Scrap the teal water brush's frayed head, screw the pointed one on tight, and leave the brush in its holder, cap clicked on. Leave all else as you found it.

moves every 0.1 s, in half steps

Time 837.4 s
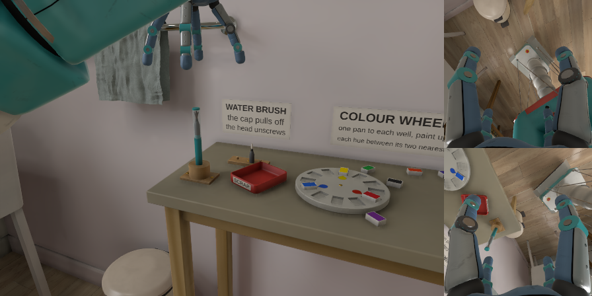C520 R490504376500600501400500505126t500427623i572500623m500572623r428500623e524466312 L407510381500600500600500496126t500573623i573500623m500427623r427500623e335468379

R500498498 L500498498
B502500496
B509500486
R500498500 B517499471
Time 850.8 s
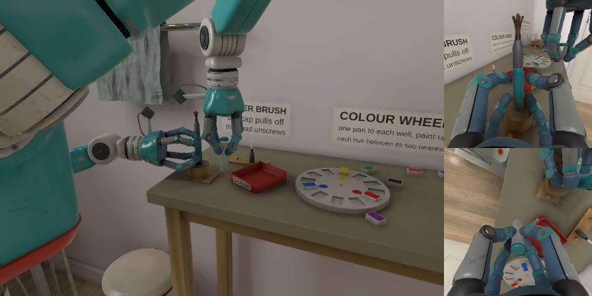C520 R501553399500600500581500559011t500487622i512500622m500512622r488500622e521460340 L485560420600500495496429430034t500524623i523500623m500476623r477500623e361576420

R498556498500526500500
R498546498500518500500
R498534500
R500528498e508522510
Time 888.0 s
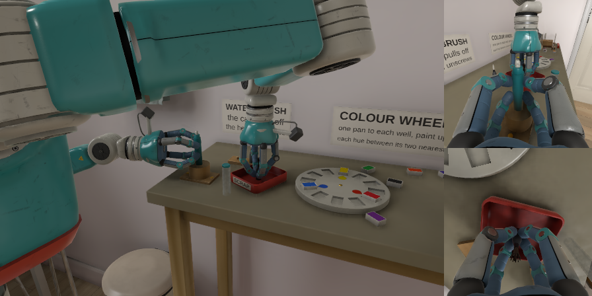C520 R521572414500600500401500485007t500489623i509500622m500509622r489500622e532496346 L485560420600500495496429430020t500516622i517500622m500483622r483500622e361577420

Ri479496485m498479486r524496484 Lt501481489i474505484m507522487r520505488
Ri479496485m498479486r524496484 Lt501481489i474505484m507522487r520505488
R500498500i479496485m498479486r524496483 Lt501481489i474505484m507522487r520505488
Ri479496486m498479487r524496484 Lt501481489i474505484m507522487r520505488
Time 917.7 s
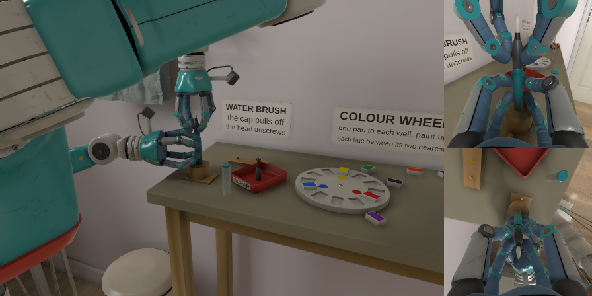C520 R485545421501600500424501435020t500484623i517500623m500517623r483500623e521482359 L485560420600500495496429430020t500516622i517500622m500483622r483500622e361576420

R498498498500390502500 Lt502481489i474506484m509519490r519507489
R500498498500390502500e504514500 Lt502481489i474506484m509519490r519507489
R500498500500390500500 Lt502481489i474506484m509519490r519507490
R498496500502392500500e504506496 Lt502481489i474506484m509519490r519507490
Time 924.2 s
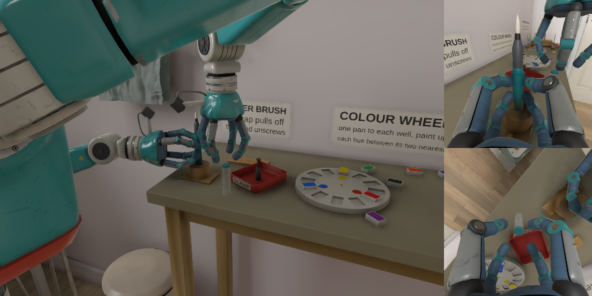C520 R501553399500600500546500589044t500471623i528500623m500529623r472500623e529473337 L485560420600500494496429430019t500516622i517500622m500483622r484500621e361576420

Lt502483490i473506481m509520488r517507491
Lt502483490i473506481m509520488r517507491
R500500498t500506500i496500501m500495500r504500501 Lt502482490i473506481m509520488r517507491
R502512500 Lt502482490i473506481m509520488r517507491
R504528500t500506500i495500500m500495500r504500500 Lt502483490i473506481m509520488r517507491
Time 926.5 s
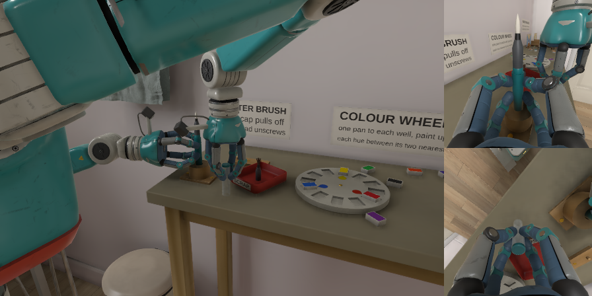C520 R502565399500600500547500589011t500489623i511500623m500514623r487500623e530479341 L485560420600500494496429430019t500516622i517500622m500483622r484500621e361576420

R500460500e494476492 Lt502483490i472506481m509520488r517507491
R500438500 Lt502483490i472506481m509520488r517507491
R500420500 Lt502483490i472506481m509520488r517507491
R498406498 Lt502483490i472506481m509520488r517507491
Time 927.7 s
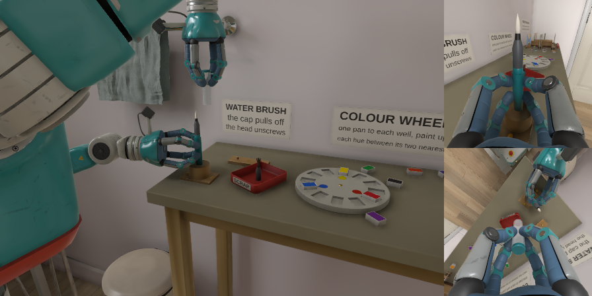C520 R491518413500600500546500589011t500489623i511500623m500514623r487500623e519459343 L485560420600500494496429430019t500516622i517500622m500483622r483500622e361576420

R451502566e461500570 Lt502483490i472506481m509520488r517507491
R468516541 L498498498t502483490i472506481m509520488r517507491
R485522517 Lt502483490i472506481m509520488r517507491
R496514504 Lt502483490i472506481m509520488r517507491
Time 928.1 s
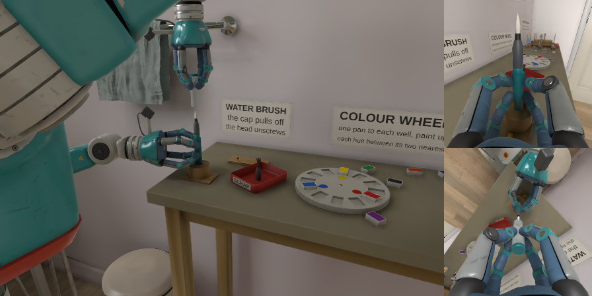C520 R485522421500600500546500589011t500489623i511500623m500514623r487500623e513460354 L485560420600500494496429430020t500516622i517500622m500483622r484500622e361576420

R498504500502500500500 Lt502483490i472506481m509520488r517507491
Lt502483490i472506481m509520488r517507491
Lt502483490i472506481m509520488r517507491
R500500498t500521486i472500479m499470478r529500479 Lt502483490i472506481m509520488r517507491
R500514498t500528477i462500465m499461464r538500465 Lt502483490i472506481m509520488r517507491
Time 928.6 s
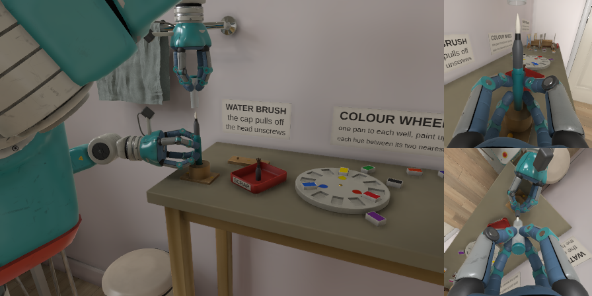C520 R485522421500600500546499589011t500489623i511500623m500514623r487500623e513461354 L485560420600500494496429430020t500516622i517500622m500483622r484500622e361576420

R502530498t500529476i461500463m499460462r539500463 Lt502483490i472506481m509520488r517507491
R502540498i461500462m499460461 Lt502483490i472506481m509520488r517507491
R500542498m499460461 Lt502483490i472506481m509520488r517507491
R498544498 Lt502483491i472506481m509520489r517507491
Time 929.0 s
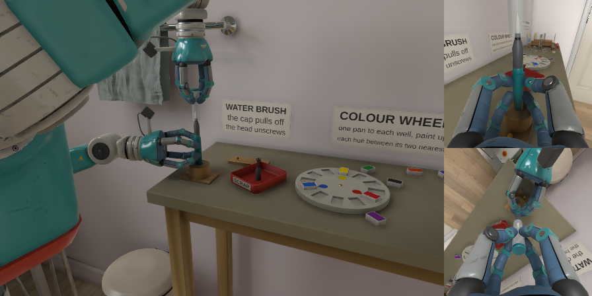C520 R485531421500600500546499589010t500490622i511500623m500513623r487500622e515464356 L485560420600500494496429430019t500516622i517500622m500483622r484500622e361576420

R498542498 Lt502483491i472506481m509520489r517507491
R500532500 Lt502483491i472506481m509520489r517507491
R498522500e500506506 Lt502482490i472506481m509520488r517507491
R498516498e498502504 Lt502482490i472506481m509520489r517507491
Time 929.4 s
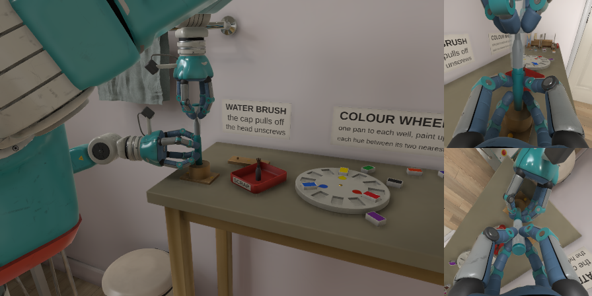C520 R485538421500600500546500589010t500490622i511500623m500513623r487500622e516467357 L485560420600500494496429430020t500516622i517500622m500483622r483500622e361576420

R498514498 Lt502483490i472506481m509520489r517507491
R500514498 Lt502483490i472506481m509520489r517507491
R500516498 Lt502483490i472506481m509520488r517507491
Lt502483490i472506481m509520488r517507491
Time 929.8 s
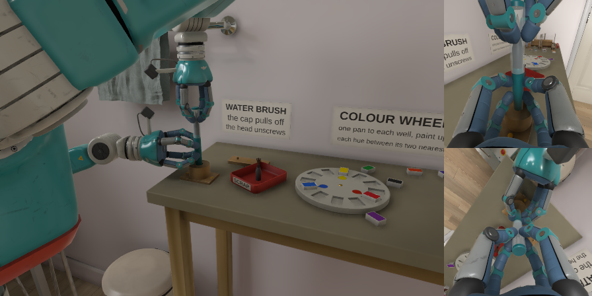C520 R485540421501600501546499589010t500490622i511500623m500513623r488500622e516468358 L485560420600500494496429430019t500516622i517500622m500483622r484500622e361576420

Lt502483490i472506481m509520488r517507491
Rm500460463 Lt502483490i472506481m509520488r517507491
Lt502483491i472506481m509520489r517507491
R502516498 Lt502483491i472506481m509520489r517507491
R502520498 Lt502483490i472506481m509520488r517507491
R502524498 Lt502483490i472506481m509520488r517507491
R502530498 Lt502483490i472506481m509520488r517507491
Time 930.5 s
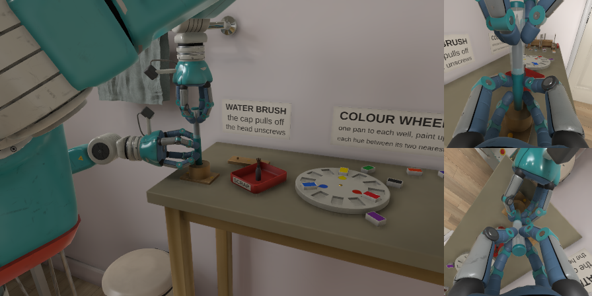C520 R485541421501600502546498589010t500490622i511500622m500513623r488500622e516468358 L485560420600500495496429430019t500516622i517500622m500483622r484500622e361576420

R502532498 Lt502483491i472506481m509520489r517507491
Lt502483491i472506481m509520489r517507491
R502530498496500502500 Lt502483491i472506481m509520489r517507491
Lt502483490i472506481m509520488r517507491
Lt502483490i472506481m509520488r517507491
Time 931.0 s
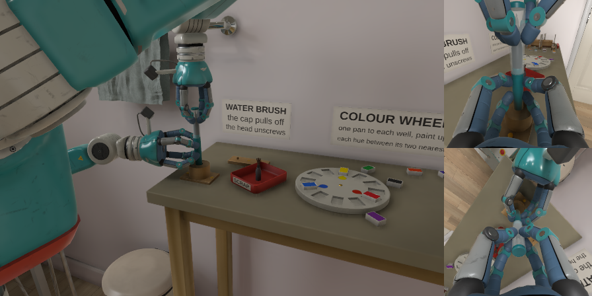C520 R485541421500600502546499589010t500490622i511500622m500513622r488500622e516468358 L485560420600500495496429430019t500516622i517500622m500483622r484500622e361576420

Lt502483490i472506481m509520488r517507491
R502522496 Lt502483490i472506481m509520488r517507491
R502516496 Lt502483490i472506481m509520488r517507491
R502508498 Lt502483490i472506481m509520488r517507491
R502500498 Lt502483490i472506481m509520488r517507491
R502494498 Lt502483490i472506481m509520488r517507491
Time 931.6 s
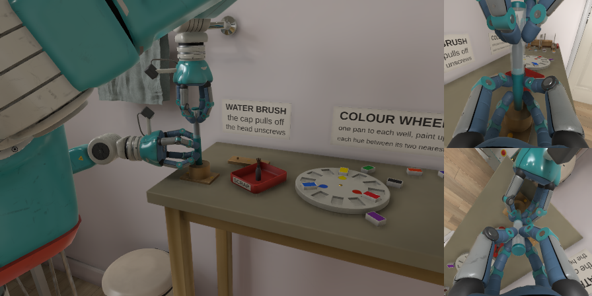C520 R485540421500600500546500589010t500490622i511500622m500513623r488500622e516468358 L485560420600500494496429430019t500516622i517500622m500483622r484500622e361577420

R500490498 Lt502483490i472506481m509520489r517507491
R500490500 Lt502483490i472506481m509520489r517507491
Lt502483490i472506481m509520489r517507491
Lt502483490i472506481m509520489r517507491
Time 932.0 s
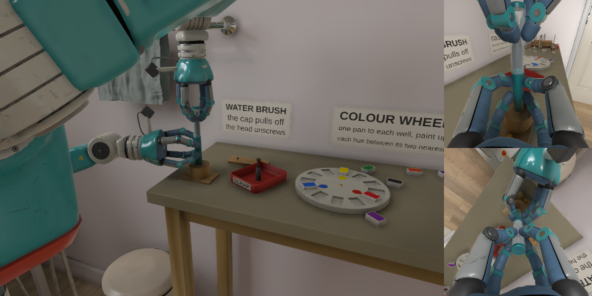C520 R485539421500600500546500589010t500490622i511500623m500513623r488500622e516468357 L485559420600500494496429430019t500516622i517500622m500483622r484500622e361577420

Lt502483490i472506481m509520489r517507491
Rt500522485i469500476m500469476r531500477 Lt501488494i479503488m505515493r513503494
R498498498t500507497i489500495m500489495r510500495 Lt500496498i493502497m502504498r504502498
R498500498t500499500i501500500m500501500r499500500 L496502500t500501500i501500500m500499500r499500500
R500498498t500498500i502500500m500502500r498500500 L494500500t500502500i502500500m500498500r498500500
R500492498t500497499i503500499m500503499r498500499 L492498500t500503500i503500500m500497500r497500500
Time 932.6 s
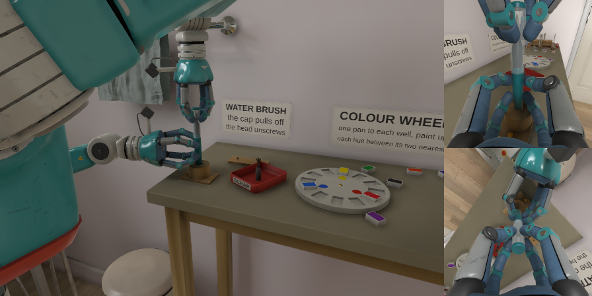C520 R485540421500600500546500589015t500487623i513500624m500515624r485500623e516468357 L484560420600500494496429430024t500518623i519500623m500481622r482500622e361577420

R500478498t500496499i504500499m500503499r497500499 L480496499t500505500i504500500m500496500r495500500
R498462500t500487500i514500499m500512500r488500500 L464492500t500511500i509500500m500489500r489500501
R498448500t500483501i517500500m500515501r484500501e490476492 L446482502t500509500m500492500r491500501
R498438498e488470489 L434476503m500494501
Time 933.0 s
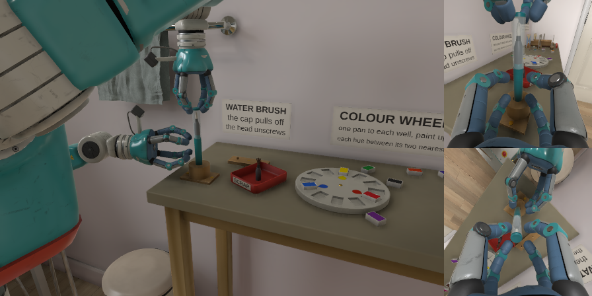C520 R485533421500600500546500589035t500476623i524500623m500524623r476500623e515465356 L477558420600500494496429430041t500528623i526500623m500473622r474500623e354578420

R498430498t500493500m500507500 L430472503
R498428498 L436470503
R500442500 L454476502
R500462500 L470484501
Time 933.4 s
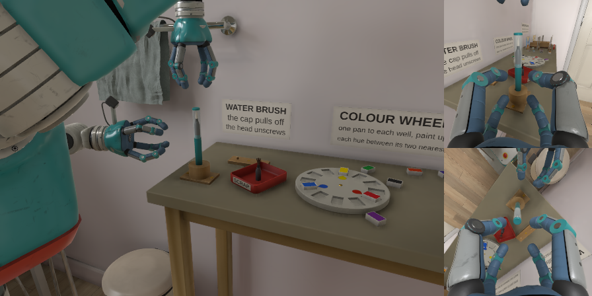C520 R485519421500600500546500589049t500469623i532500623m500531623r469500623e513460354 L464553421600500494496429430045t500529623i529500623m500471623r471500623e343579420

R500480498 L486492499
hold
hold
hold
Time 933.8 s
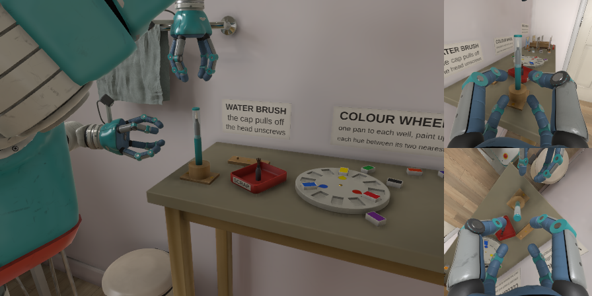C520 R485516421500600500546500589049t500469623i532500623m500531623r468500623e513459354 L462552421600500494496429430045t500529623i529500623m500471623r471500623e342579420

hold
hold
hold
hold
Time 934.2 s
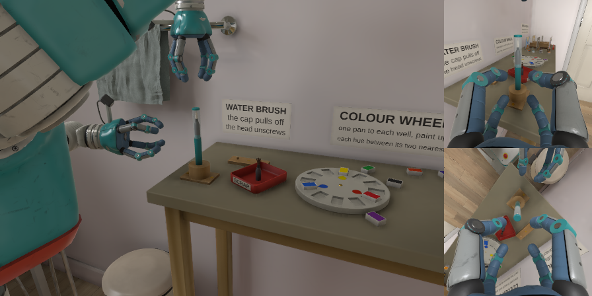C520 R485517421500600500546500589049t500469623i532500623m500531623r468500623e513459354 L462552421600500494496429430045t500529623i529500623m500471623r471500623e342579420

hold
hold
hold
hold
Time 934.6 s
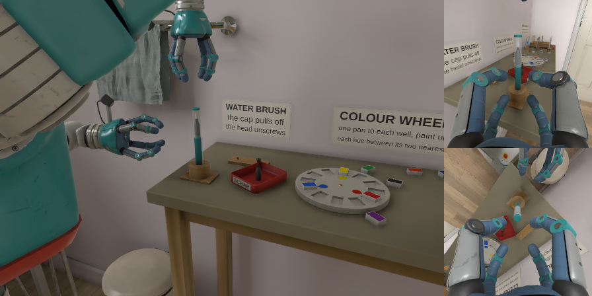C520 R485517421500600500546500589049t500469623i532500623m500531623r468500623e513459354 L462552421600500494496429430045t500529623i529500623m500471623r471500623e342579420

done
